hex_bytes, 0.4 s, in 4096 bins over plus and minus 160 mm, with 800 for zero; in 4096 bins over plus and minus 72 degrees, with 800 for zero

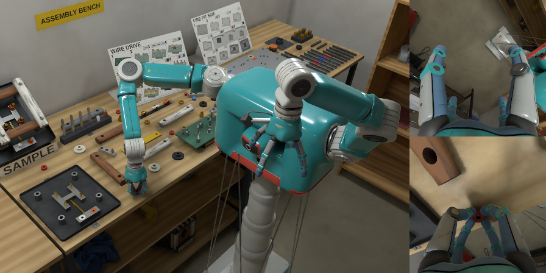R -188 1219 1198, 0 100 1, 90 0 -45, 17, tips 0 -14 123, 15 0 123, 0 17 123, -16 0 123. L 214 664 782, 0 100 0, -75 0 66, 126, tips 0 73 123, 73 0 123, 0 -73 123, -73 0 123. Base. Camera 1240, 4 62 79, 100 -6 0

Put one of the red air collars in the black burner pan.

7CD63F543800800833FA6800800800800800800800800800800800800800800800800800800000800800800800800800800800800800800800800800800
